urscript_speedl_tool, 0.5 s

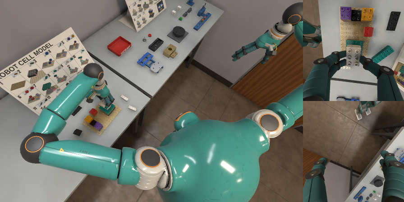R 541 531 511, 0 100 1, -100 0 8, 126, tips 0 -75 146, 12 74 147, -12 74 147. L -155 748 355, 3 100 -2, -85 4 53, 25, tips 0 21 144, 12 -21 146, -12 -21 146. Base. Camera 875, 11 89 44, 99 -12 0

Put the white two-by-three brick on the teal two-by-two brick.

speedl(in_tool([0.000, 0.000, 0.000, 0.00, 0.00, 0.00]), a=5) # right
rq_move(0) # right
set_thumb([0.000, 0.000, 0.000]) # right
set_index([0.000, 0.000, 0.000]) # right
set_middle([0.000, 0.000, 0.000]) # right
speedl(in_tool([0.000, 0.004, 0.006, 0.00, 0.00, 0.00]), a=5) # left
rq_move(234) # left
set_thumb([0.000, 0.000, 0.000]) # left
set_index([0.000, 0.000, 0.000]) # left
set_middle([0.000, 0.000, 0.000]) # left
set_base([0.000, 0.000, 0.000])
